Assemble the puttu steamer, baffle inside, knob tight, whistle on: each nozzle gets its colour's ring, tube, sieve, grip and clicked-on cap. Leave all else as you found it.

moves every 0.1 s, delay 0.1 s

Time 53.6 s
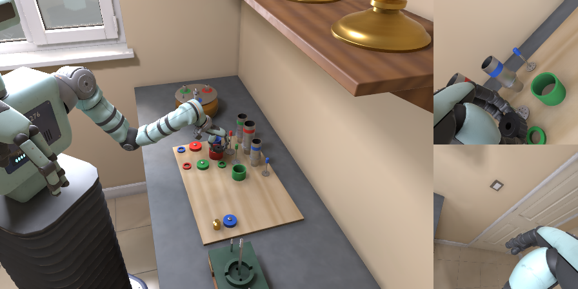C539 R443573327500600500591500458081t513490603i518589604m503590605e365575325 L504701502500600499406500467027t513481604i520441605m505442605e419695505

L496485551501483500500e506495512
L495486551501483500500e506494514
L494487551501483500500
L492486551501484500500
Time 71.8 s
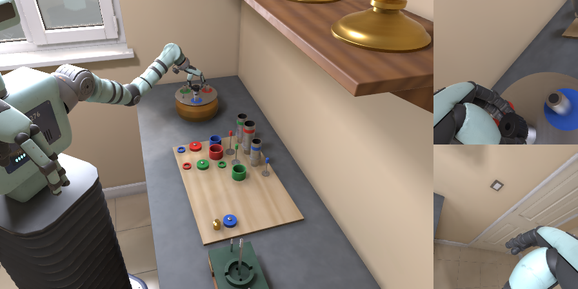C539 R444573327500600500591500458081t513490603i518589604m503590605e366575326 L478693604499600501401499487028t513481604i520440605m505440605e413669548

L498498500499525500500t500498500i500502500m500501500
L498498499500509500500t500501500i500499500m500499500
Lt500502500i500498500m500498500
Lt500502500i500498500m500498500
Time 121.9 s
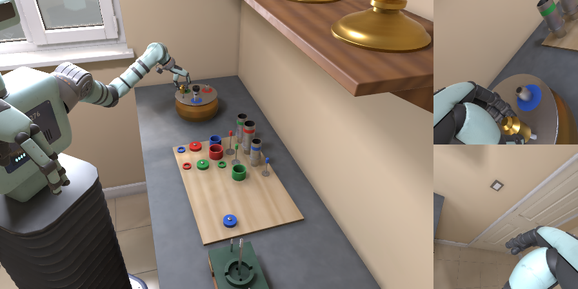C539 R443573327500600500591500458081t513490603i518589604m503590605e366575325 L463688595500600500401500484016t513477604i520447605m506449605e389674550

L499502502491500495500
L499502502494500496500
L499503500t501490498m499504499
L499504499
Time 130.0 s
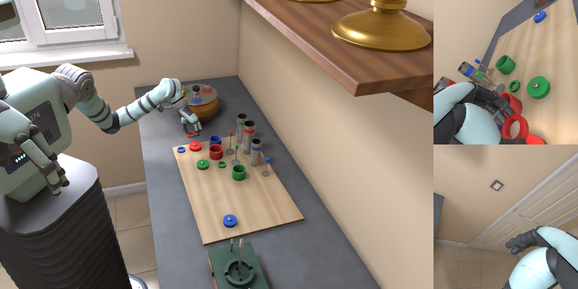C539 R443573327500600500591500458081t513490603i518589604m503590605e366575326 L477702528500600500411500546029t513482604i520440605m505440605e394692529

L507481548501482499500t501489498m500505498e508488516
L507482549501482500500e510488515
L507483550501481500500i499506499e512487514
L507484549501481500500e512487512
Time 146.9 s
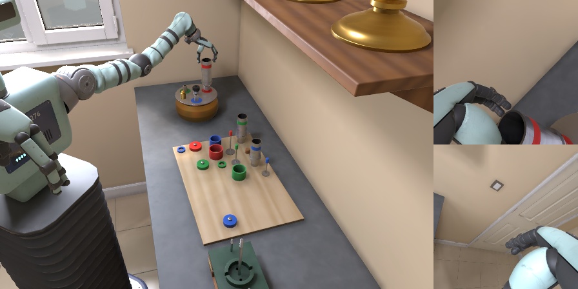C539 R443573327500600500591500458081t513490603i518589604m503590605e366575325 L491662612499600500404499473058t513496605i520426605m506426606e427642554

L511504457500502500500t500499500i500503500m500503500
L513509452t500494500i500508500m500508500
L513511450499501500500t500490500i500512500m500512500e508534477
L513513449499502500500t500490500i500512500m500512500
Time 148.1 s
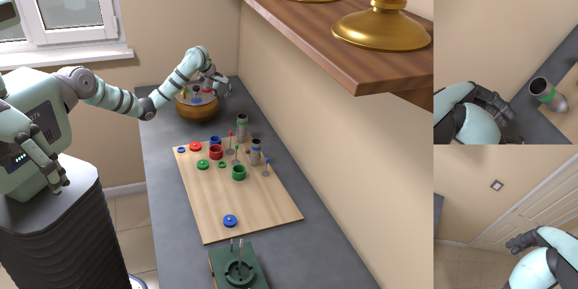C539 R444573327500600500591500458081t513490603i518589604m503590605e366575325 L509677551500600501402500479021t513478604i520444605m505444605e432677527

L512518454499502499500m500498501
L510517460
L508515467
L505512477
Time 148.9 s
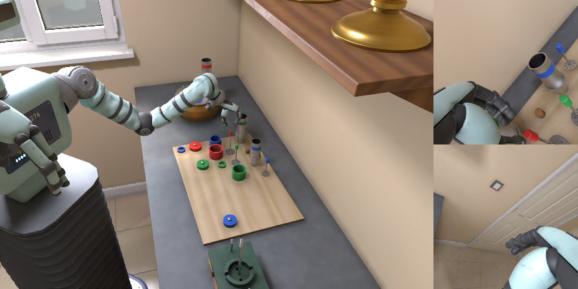C539 R443573327500600500591500458081t513490603i518589604m503590605e365575325 L517690524500600501402500482023t513478604i520443605m505443605e432684515

hold
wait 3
L499499501
hold
hold
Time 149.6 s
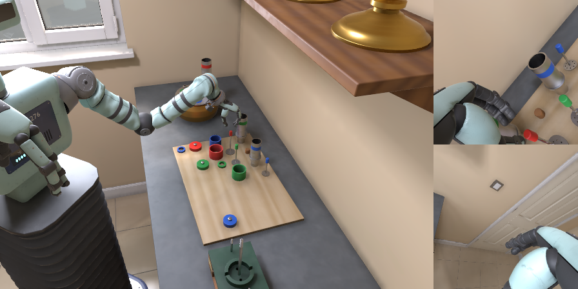C539 R444573327500600500591500458081t513490603i518589604m503590605e365575325 L517691524500600500402500482023t513478604i520443605m505443605e431684515

hold
L499502499
L499507499
L499513500
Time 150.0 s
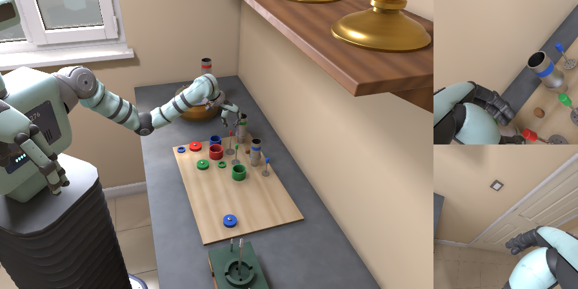C539 R443573327500600500591500458081t513490603i518589604m503590605e365575325 L517692524500600500402500482023t513478604i520443605m505443605e431685515

L499517500t500498501i500502501m500503500
L498515500t500496501i500504501m500505500
L498510500t500495500i500505500m500506500
L499504500t500494500i500507500m500506500
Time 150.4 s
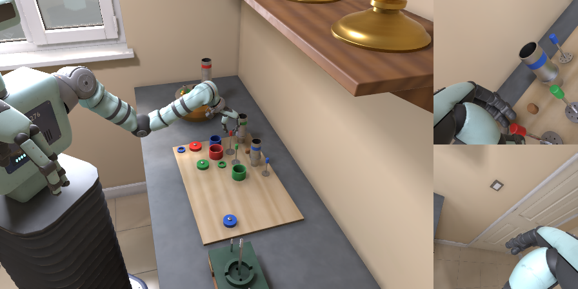C539 R444573327500600500591500458081t513490603i518589604m503590605e365575325 L517699524500600500402500482018t513476605i520445606m505446606e428686515

Lt500494500i500507500m500506500
Lt500495500i500506500m500506500
Li500507500m500504500
L499497500t500496499i500503499m500502499
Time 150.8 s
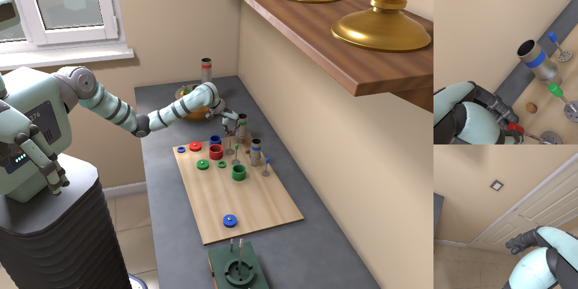C539 R443573327500600500591500458081t513490603i518589604m503590605e366575325 L517700524500600500402500482007t513472605i520452606m506452606e428687515

L499492500t500493498i499503498m500502498
L498485501
L497474507500497500500t501494498
L495464515500494500500
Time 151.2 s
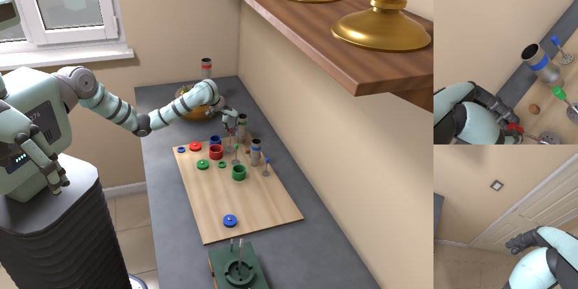C539 R444573327500600500591500458081t513490603i518589604m503590605e366575325 L517696525500600500402500481006t513471605i520453606m506452606e429686515

L492459523500492500500
L490459529500490500500
L489460532500488500500
L489461534500487500500
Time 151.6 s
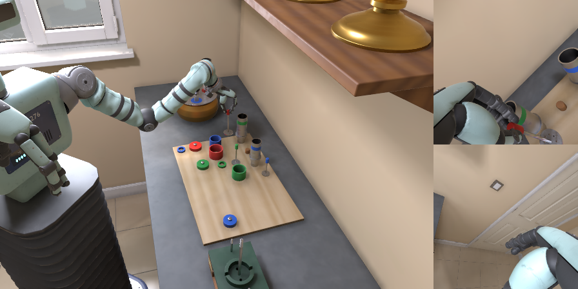C539 R443573327500600500591500458081t513490603i518589604m503590605e365575325 L514679535500600500405500468006t513471605i520452606m506452605e434681517

L488462535500487500500
L488464536501486500500
L488464537501486500500
L488465537501486500500
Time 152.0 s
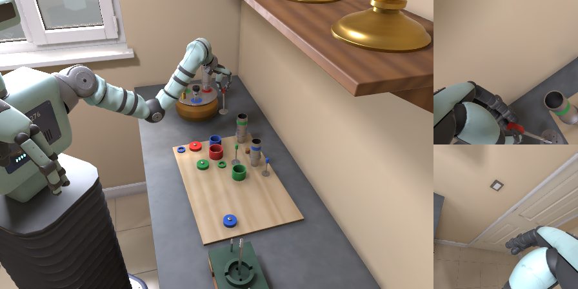C539 R444573327500600500591500458081t513490603i518589604m503590605e365575325 L509663551500600500414500450006t513471605i520452606m506452605e441673520

L487466538500486500500
L487466538500486500500
L487467539501485500500
L487468539501485500500
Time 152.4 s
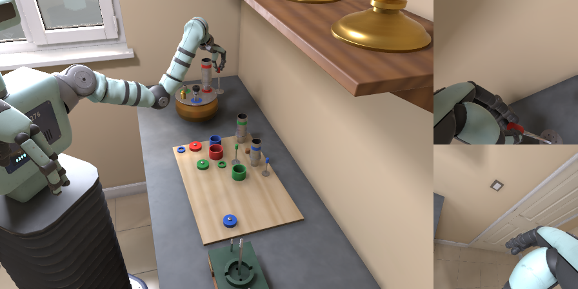C539 R444573327500600500591500458081t513490603i518589604m503590605e365575325 L504649568500600499426500432006t513471605i520452606m506452605e446661526

L486469540501485500500
L486470541501484500500
L486472541501484500500
L486473542501484500500
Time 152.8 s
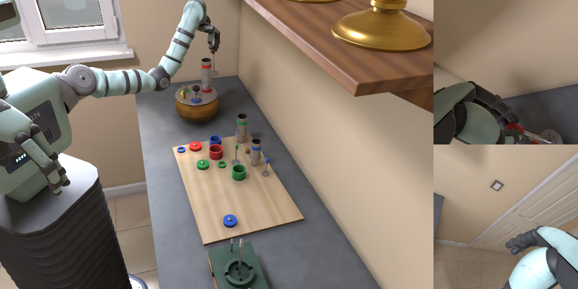C539 R444573327500600500591500458081t513490603i518589604m503590605e365575325 L499636587500600499444499417006t513471605i520452606m506452605e447647535

L486476544501484500500
L486482543502484499500
L487492538502486499500
L489502531501489500500
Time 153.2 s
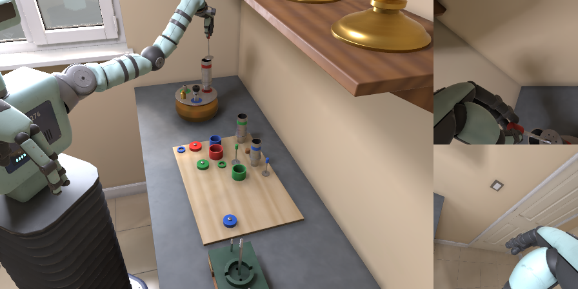C539 R444573327500600500591500458081t513490603i518589604m503590605e365575325 L493628606500600499466499406006t513471605i520452606m506452605e442630544

L493508519501493500500
L497510507501496499500
L499507502
L499501500501500500500
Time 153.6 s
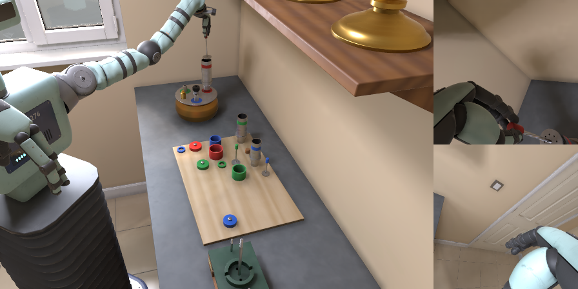C539 R444573327500600500591500458081t513490603i518589604m503590605e366575325 L491632613500600499475499403006t513471605i520452606m506452605e439626547

hold
hold
hold
hold
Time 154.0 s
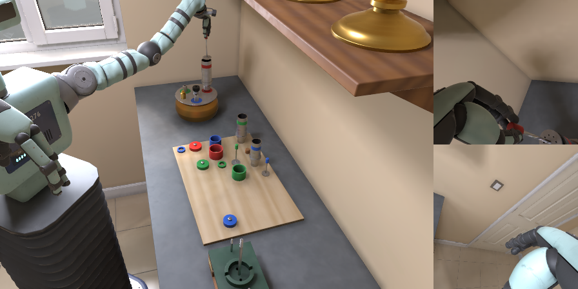C539 R444573327500600500591500458081t513490603i518589604m503590605e366575325 L491632613500600500475500403006t513471605i520452606m506452605e439627547

hold
L498498498
L498498498
hold
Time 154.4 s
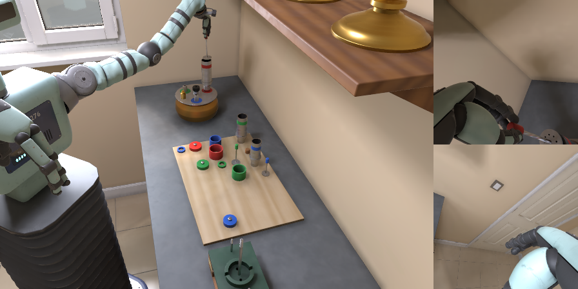C539 R444573327500600500591500458081t513490603i518589604m503590605e366575325 L491632613500600500475500403006t513471605i520452606m506452605e439627547

hold
L496500499
L495503500
L496505500
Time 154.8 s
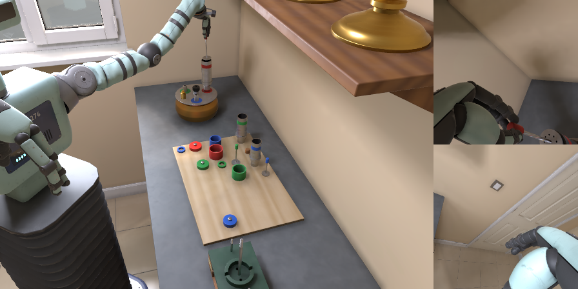C539 R444573327500600500591500458081t513490603i518589604m503590605e366575325 L490633613500600500475500403006t513471605i520452606m506452605e438628547

L498505499e497505503
L498505499
L498505499
L498503499
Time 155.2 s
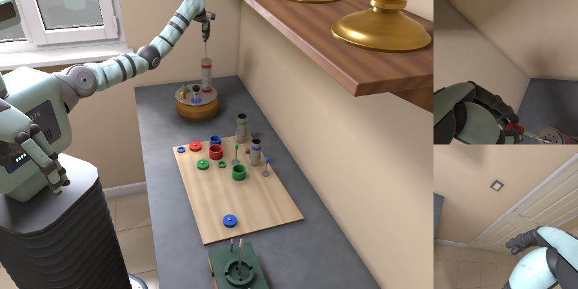C539 R444573327500600500591500458081t513490603i518589604m503590605e366575325 L490636613500600500475500403006t513471605i520452606m506452605e437631548

hold
hold
hold
L500508499
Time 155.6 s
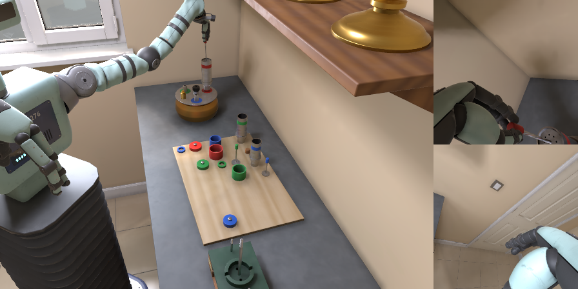C539 R444573327500600500591500458081t513490603i518589604m503590605e366575325 L490637613500600500475500403006t513471605i520452606m506452605e437632548

L501518499
L500521499
L499521500
L498521500
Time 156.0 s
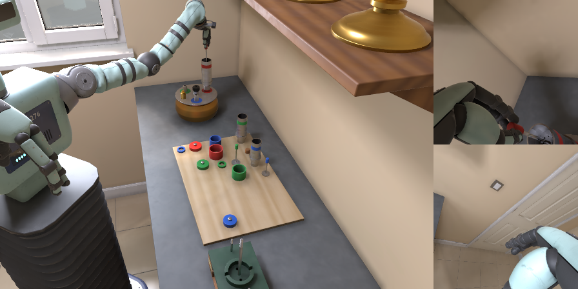C539 R444573327500600500591500458081t513490603i518589604m503590605e366575325 L491645613500600500475500403006t513471605i520452606m506452605e437637548

L498521499
L498522499
L498520499
L499513499
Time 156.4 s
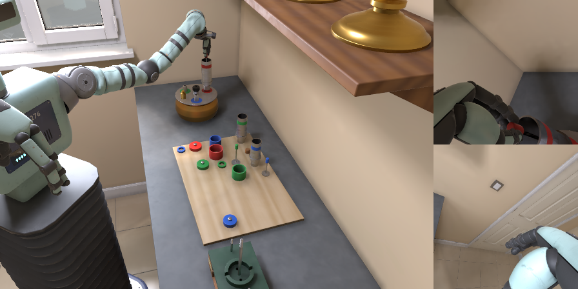C539 R444573327500600500591500458081t513490603i518589604m503590605e366575325 L491656613500600500475500403006t513471605i520452606m506452605e435645547

L498506499t500495499i500502499
L498499499t500498500i500501500m500501500
L498494499t500501500i500499500m500499500
Lt500501500i500499500m500498500
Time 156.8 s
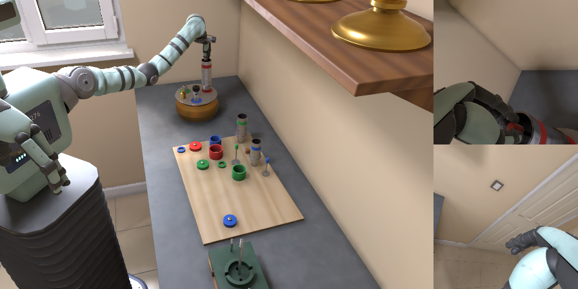C539 R444573327500600500591500458081t513490603i518589604m503590605e366575325 L491659613500600500475500403007t513471605i520452606m506451606e434648547

Lt500502500i500498500m500498500
Lt500503500i500497500m500497500
Li500496500m500497500
Lt500501500
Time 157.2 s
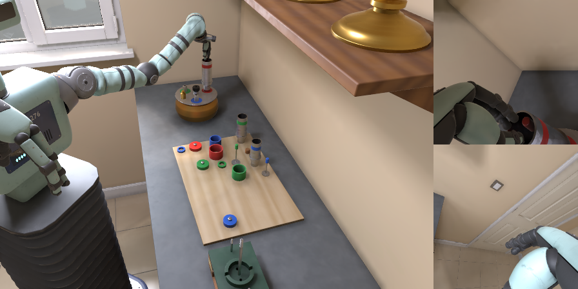C539 R444573327500600500591500458081t513490603i518589604m503590605e366575325 L490658613500600500475500403013t513474605i520449606m506449606e434647547

Li500499500
hold
hold
L499492499
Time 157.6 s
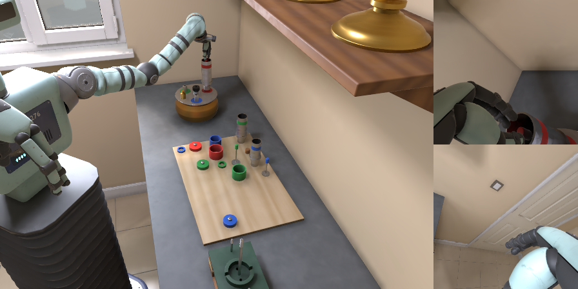C539 R444573327500600500591500458081t513490603i518589604m503590605e366575325 L491658613500600500475500403015t513475605i520447606m506447606e434647547

L502487496500501499500
L509487487498504498500
L516490477496507496500
L521498468494510494500
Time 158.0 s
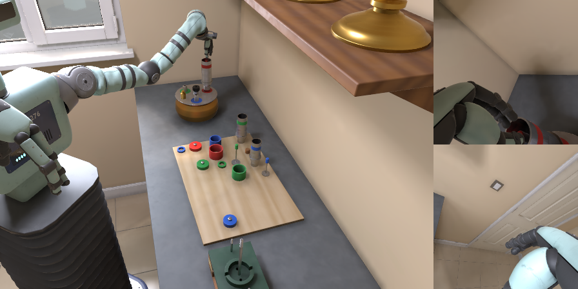C539 R443573327500600500591500458081t513490603i518589604m503590605e366575325 L494654609502600498471499404015t513475605i520447606m506447606e436646546

L523506462493512492500t500501500i500499500m500499500e508517487
L521511459493512492500t500506500i500493500m500493500
L518515458493513492500t500512500i500488500m500488500
L515517458492513492500t500516500i500484500m500484500
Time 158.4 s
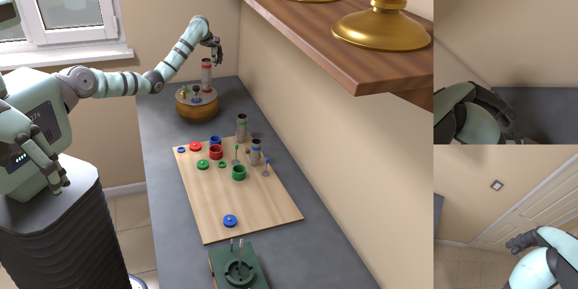C539 R444573327500600500591500458081t513490603i518589604m503590605e366575325 L504658592512598487454494411021t513478605i520444606m506443606e440653540

L512519458492513492500t500518499i500482499m500483499
L509521457492513492500t500517499i500484499m499484499
L507522457492513492500
L504523457492512492500
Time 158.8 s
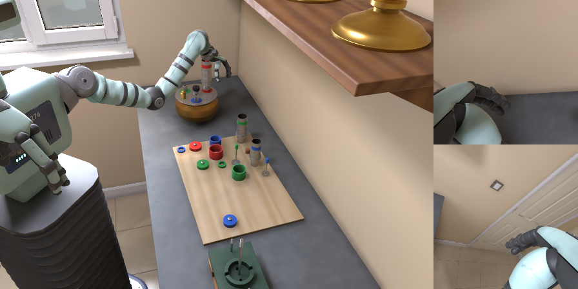C539 R444573327500600500591500458081t513490603i518589604m503590605e366575325 L510667573520594473437491423062t513498605i520423605m505423605e441665530

L501524457492512492500m500498500e489528479
L499525458492512493500e487527480
L497525459493512493500
L495526459493512493500
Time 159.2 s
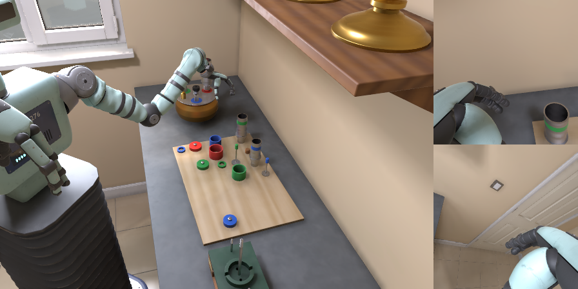C539 R444573327500600500591500458081t513490603i518589604m503590605e366575325 L511678553524588459423492437069t513502604i520421605m505420605e436678520

L493527460493512493500
L491528461493512493500
L488528462493511493500
L487529464494510494500e478519474
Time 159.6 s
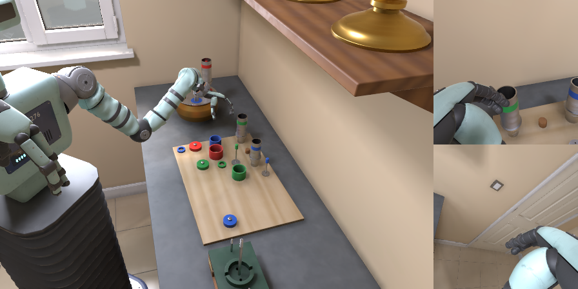C539 R444573327500600500591500458081t513490603i518589604m503590605e366575326 L509690535525581447412495452069t513502604i520421605m505420605e428689510

L486530467494509495500e479516475
L487529472495508495500e480513480
L489526479496506496500e483510484
L492520488
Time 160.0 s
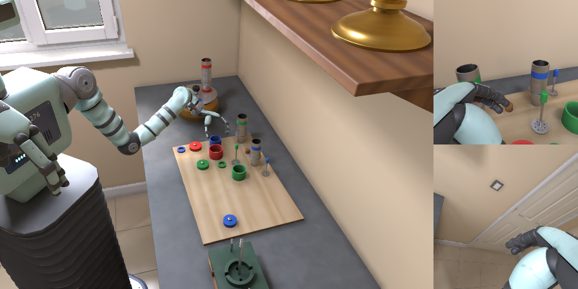C539 R443573327500600500591500458081t513490603i518589604m503590605e366575326 L503703521524574438407500464069t513502604i520421605m505420605e418696500

L495513495499502499500
L498506498
hold
hold
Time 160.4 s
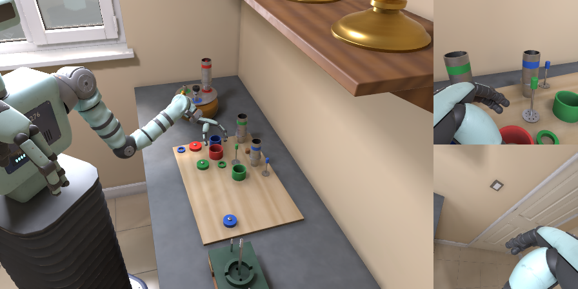C539 R443573327500600500591500458081t513490603i518589604m503590605e366575326 L502709519523573436406500467069t513502604i520421605m505420605e414698497

hold
hold
hold
L500498501
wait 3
L499503500
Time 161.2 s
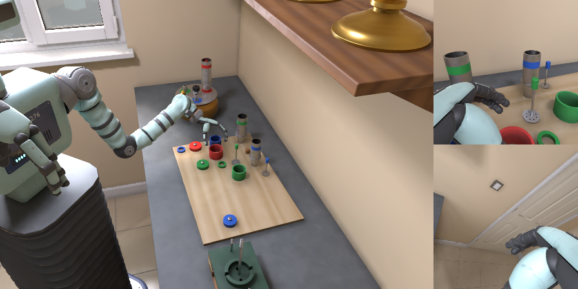C539 R443573327500600500591500458081t513490603i518589604m503590605e366575326 L502709519523573436406500467069t513502604i520421605m505420605e415698497

L498509500
L498516500
L498520500t500496500i500505500m500503500
L498517500t500494500i500507500m500505500
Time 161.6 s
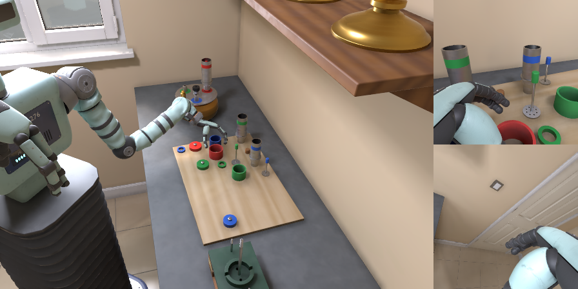C539 R443573327500600500591500458081t513490603i518589604m503590605e366575326 L502713519523573436406500467069t513502604i520421605m505420605e414698496

L499512500t500494500i500507500m500505500
L499505500t500494500i500507500m500505500
Lt500494500i500507500m500505500
Lt500499500i499501500m500505500
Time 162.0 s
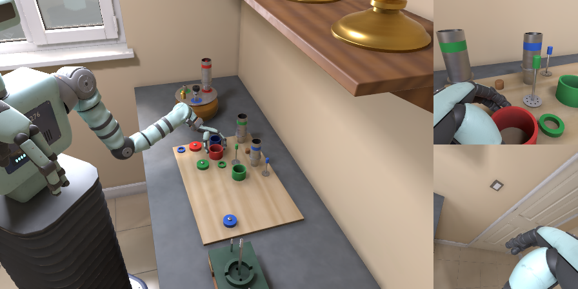C539 R443573327500600500591500458081t513490603i518589604m503590605e366575326 L502719519523573436406500467057t513496604i521428605m505425605e413699496

Lm500505500
Lt500497500i499502500m500501500
Lt500491500i500505500m500501500
L499498501t500487500i500506500m500503500
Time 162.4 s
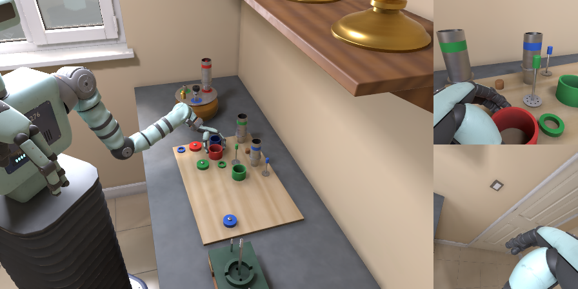C539 R443573327500600500591500458081t513490603i518589604m503590605e366575326 L502719519523573436406500466055t513497604i520428605m505429605e413699496

L499492501t500486500i500507500m500504499
L499484501m500506499e504498499
L499471503500499500500i499508500e507497502
L498459507t501488500e508496508
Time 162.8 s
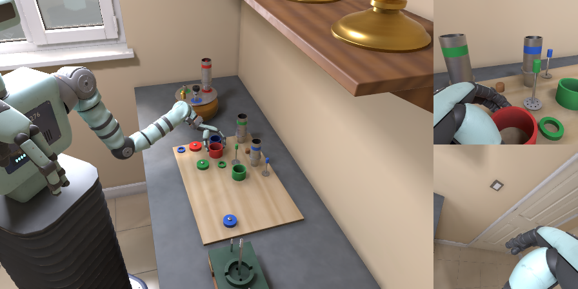C539 R443573327500600500591500458081t513490603i518589604m503590605e366575326 L502716519523573436406500466053t512494604i521429605m505428605e413699496

L497453514500498500500e510495516
L496451521500496500500e511493522
L495453527500495500500e511491526
L495455532499494500500e511488529
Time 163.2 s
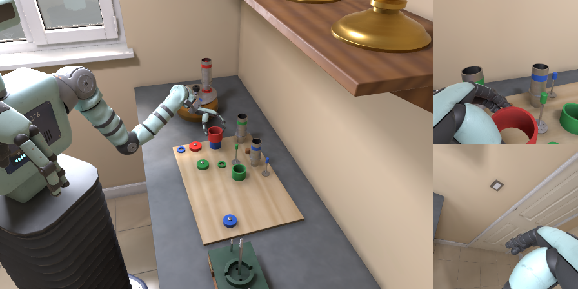C539 R443573327500600500591500458081t513490603i518589604m503590605e366575326 L501697525526574437407500463053t512495605i520429605m505429605e417696502

L494458535499493500500e510486530
L494462537500493500500e509485531
L494464540500493500500e507483531
L493465541500492500500e506481531
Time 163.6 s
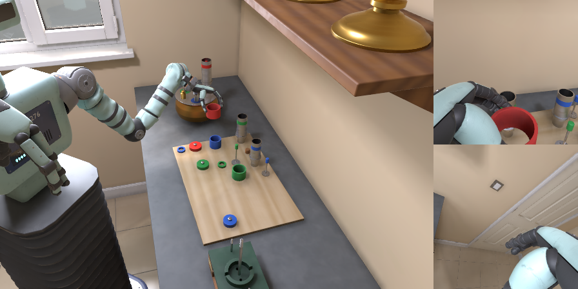C539 R443573327500600500591500458081t513490603i518589604m503590605e366575326 L499679540532573440412500453053t512495605i520429605m505429605e422690516

L492467542500492499500e505480529
L492469543500491499500e505479528
L493471544501491500500e505478527
L493473545501491500500t502487500e504476525
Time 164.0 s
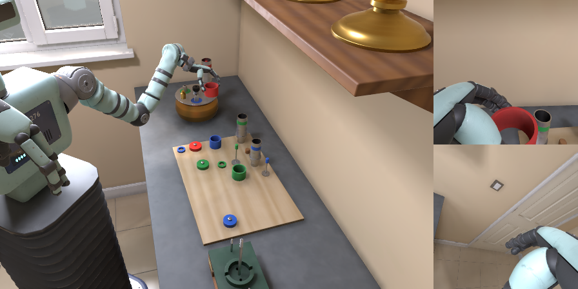C539 R444573327500600500591500458081t513490603i518589604m503590605e366575325 L497665560539573443418500443053t512495605i520429605m505429605e424681530

L492474546500490500500e503475524
L492476547500490500500e502474522
L492479548501490500500e502473521
L492480548501490500500
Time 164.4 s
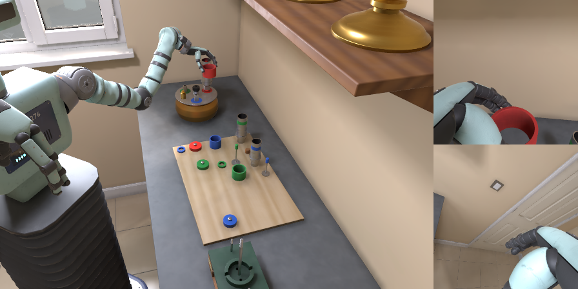C539 R444573327500600500591500458081t513490603i518589604m503590605e366575326 L494654581546573449427499432053t513495605i520429605m505429605e425670541

L492484548501490500500
L492489547501490500500
L492496542501491500500
L493503535501492499500
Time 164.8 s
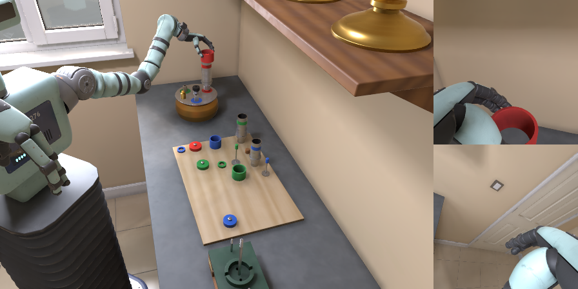C539 R444573327500600500591500458081t513490603i518589604m503590605e366575325 L492648602552573456437499423053t513494605i520429605m505429605e425656550

L495508523
L497511511501497500500
L498507504
hold
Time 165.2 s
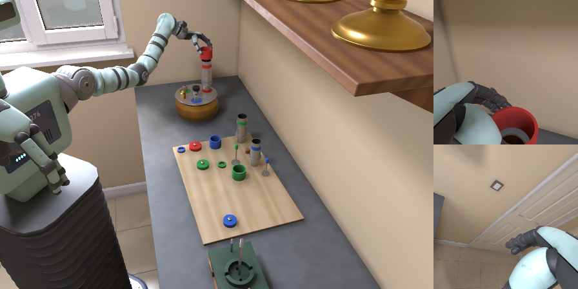C539 R443573327500600500591500458081t513490603i518589604m503590605e366575325 L490651613556573460443499418053t513495605i520429605m505429605e422652553

hold
hold
L498499499501500500500
hold
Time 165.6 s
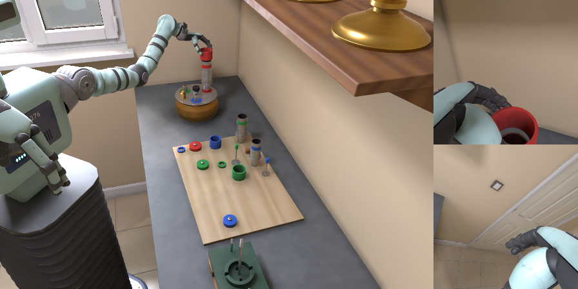C539 R444573327500600500591500458081t513490603i518589604m503590605e366575325 L490652614556573461443500418053t513495605i520429605m505429605e422652553

L498498498501500498500
L496499496504500494500
L494501495506500492500
L493503496505500492500
